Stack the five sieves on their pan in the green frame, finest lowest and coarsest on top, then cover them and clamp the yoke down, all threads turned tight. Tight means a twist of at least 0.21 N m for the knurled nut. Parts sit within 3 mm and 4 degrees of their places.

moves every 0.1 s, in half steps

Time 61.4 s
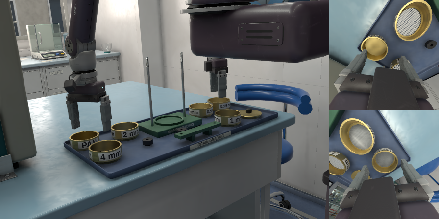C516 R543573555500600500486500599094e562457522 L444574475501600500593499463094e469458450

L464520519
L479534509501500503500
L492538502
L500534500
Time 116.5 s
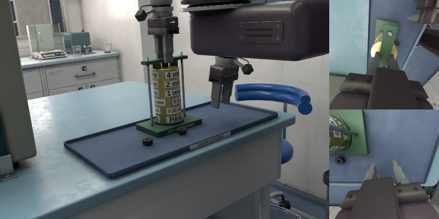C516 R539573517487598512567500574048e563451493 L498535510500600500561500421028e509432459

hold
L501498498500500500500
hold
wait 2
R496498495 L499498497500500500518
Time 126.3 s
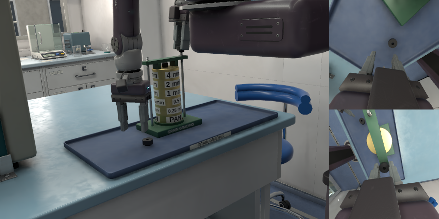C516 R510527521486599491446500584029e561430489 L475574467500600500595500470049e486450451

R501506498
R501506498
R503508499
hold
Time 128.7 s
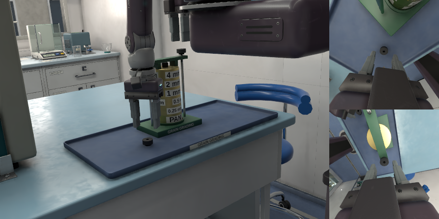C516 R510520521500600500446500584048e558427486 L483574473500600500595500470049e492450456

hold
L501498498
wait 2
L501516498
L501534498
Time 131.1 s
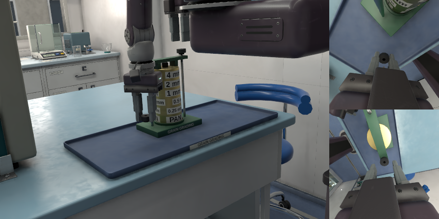C516 R510520521500600500446500584048e558427486 L483567475500600501595501469029e493446455

L504404521498502499500
L505404524498504499500
L505402524
L505402524498502499500
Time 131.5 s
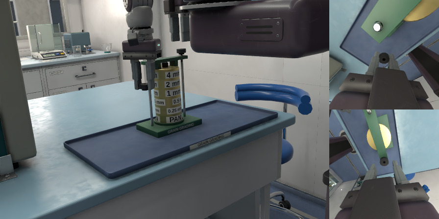C516 R510520521500600500446500584048e558427486 L483546480500600501595500467029e498430449

L505404524
L504406530498502499500
L505410540500504500500
L506426554500504500500
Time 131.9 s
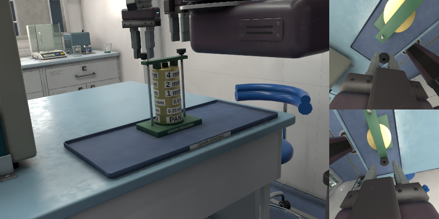C516 R510520521500600500446500584048e558427486 L484526488499600501594501465029e503419444

L509446565
L508468562501502498500
L506488550501504498500
L504496525
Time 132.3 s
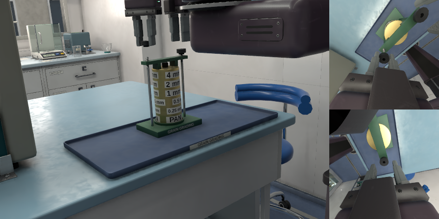C516 R510520522499600500446500584048e558427486 L485521500500600499593499463029e504420449

L503498506
hold
hold
hold
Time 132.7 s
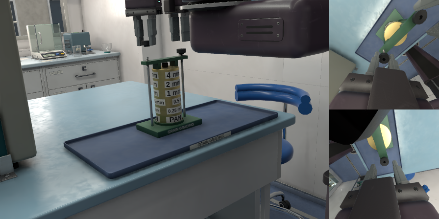C516 R510520521499600500446500584048e558427486 L485521501500600500593500463029e504421450

hold
L498512495
L499526490
L499528490
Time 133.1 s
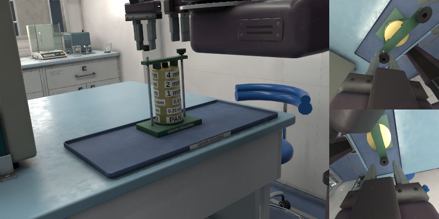C516 R510520521499600500446500584048e558427486 L485525500500600500593500463029e504422450

L499522493
L502510497
hold
L501498498
hold
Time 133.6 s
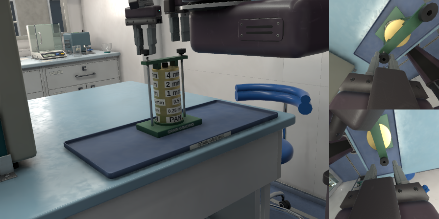C516 R510520521499600500446500584048e558427486 L485527499500600500593500463029e503423451

hold
L501500498
L501502498
L501504498
L501504498
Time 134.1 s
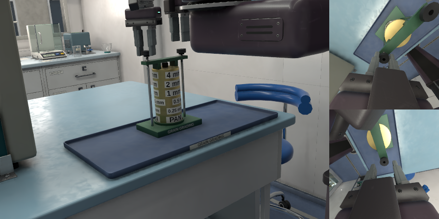C516 R510520521499600500446500584048e558427486 L485528499500600500593500463029e503424451

L501504498
L501506498
L501506498
L501508498
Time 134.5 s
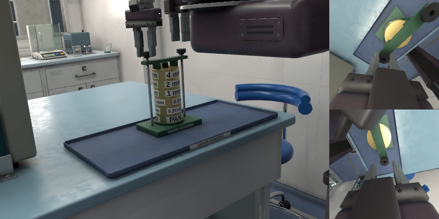C516 R510520521499600500446500584048e558427486 L485529500500600500593500463029e503424452

hold
hold
hold
L500498496
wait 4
R499500497
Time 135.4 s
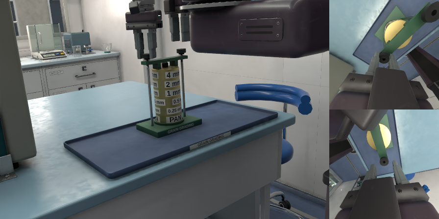C516 R510520521499600500446500584048e558427486 L485530500501600500593500463028e503425452

hold
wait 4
R502498497
hold
hold
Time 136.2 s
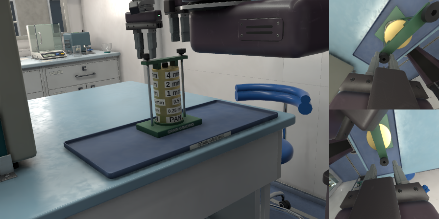C516 R510520521499600500446500584048e558427486 L485530500501600500593499463028e503425452

R500518496e488500509 Le500504500
R502536497e480506514 Le500506500
R501536498
R501530498
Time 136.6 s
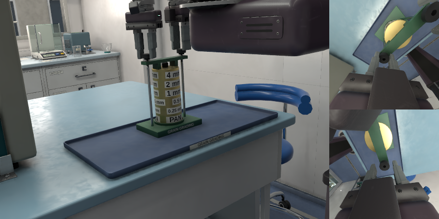C516 R510527521500600500446500584048e555428488 L485530500501600500593499463028e503425452

R501516498
R502504497
hold
R500498496501500498470
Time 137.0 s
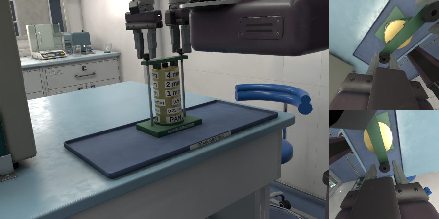C516 R510529521500600500446500584044e555429488 L485530500501600500593499463028e503425452

hold
R502498497500500500500
hold
hold
hold
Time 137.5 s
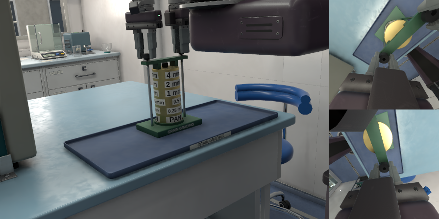C516 R510529521500600500446500584029e555429488 L485530500501600500593499463028e503425452

R502498497500546500500 L499498497501546503500
R502498497500592500500 L499498497501592503500
R502498497500606500500 L500498500501606503500
R502498497501608498500 L500498500501608503500
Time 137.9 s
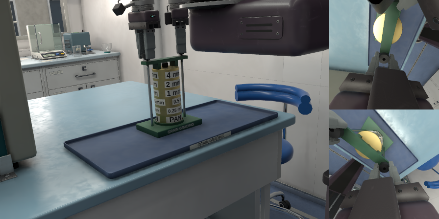C516 R510529521500600500509500600029e555429488 L485530500501600500551499414028e503426452

R502498497501610498500 L500498500501608503500
R502498497500608500500 L500498500501608503500
R502498497500608500500 L499498502502608504500
R502498497501608498500 L499498502503608502500
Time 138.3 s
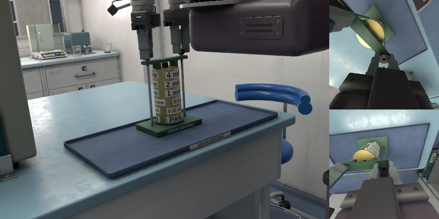C516 R510529521499600500580501560029e554429489 L485530500500600499470500405028e503426452

R502498497501608498500 L499498502502608501500
R502498497501600498500 L502498501502600501500
R502498497501562498500 L502498501502562501500
R502498497501514498510 L500498500502514501510
